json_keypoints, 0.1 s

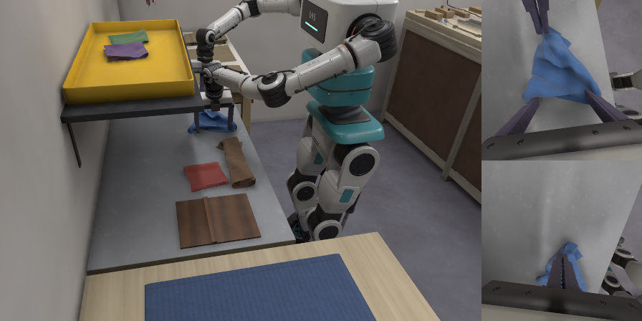R 472 -290 64, 9 17 -98, -100 2 -9, 3. L 458 -132 19, -1 -25 -97, -100 2 0, 116. Base. Camera 657 1172 756, -19 -80 -56, -97 22 1
{"right": {"points": [460.6, -310.1, 182.1, 483.1, -289.8, 65.4, 460.0, -289.3, 63.4]}, "left": {"points": [458.8, -102.0, 135.1, 390.1, -130.5, 19.0, 525.9, -132.8, 18.6]}, "base": [0.0, 0.0, 0.000]}

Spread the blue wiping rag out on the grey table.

{"right": {"points": [460.6, -310.1, 182.1, 484.5, -289.8, 65.6, 458.7, -289.2, 63.3]}, "left": {"points": [458.8, -102.1, 135.1, 384.1, -130.4, 19.0, 531.8, -132.9, 18.6]}}
